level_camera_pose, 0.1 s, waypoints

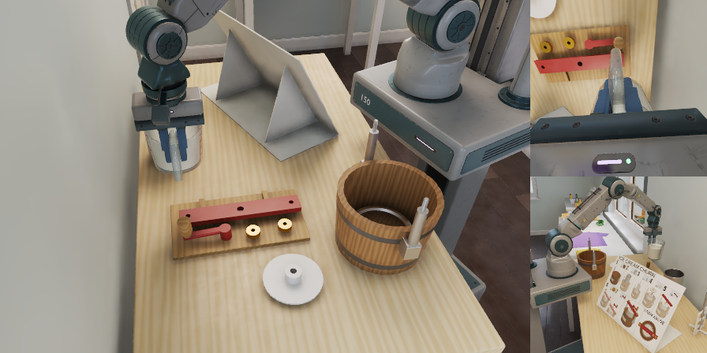R -159 510 640, -1 100 3, -98 0 -19, 15. Base. Camera 724, 0 66 75, 100 0 0
R460627410499600503402500481015 B500500500

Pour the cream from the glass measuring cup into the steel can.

R454624426498599510402499482000
